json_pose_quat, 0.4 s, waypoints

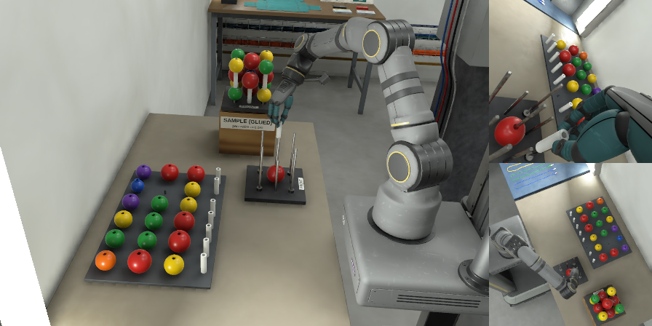R 339 -323 187, 0 1 -100, 70 72 0, 3, tips 13 30 104, 18 50 105, 4 40 104. Base. Camera 396 811 747, 3 -85 -53, -100 -6 4
{"arm": {"position": [0.339, -0.323, 0.187], "rotation": [0.000, -0.377, -0.926, -0.003], "gripper": 0.003, "thumb": [0.013, 0.030, 0.104], "index": [0.018, 0.050, 0.105], "middle": [0.004, 0.040, 0.104]}, "base": [0.000, 0.000, 0.000]}

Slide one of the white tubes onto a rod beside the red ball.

{"arm": {"position": [0.339, -0.321, 0.120], "rotation": [0.006, -0.377, -0.926, -0.012], "gripper": 0.000, "thumb": [0.014, 0.035, 0.102], "index": [0.018, 0.045, 0.104]}}
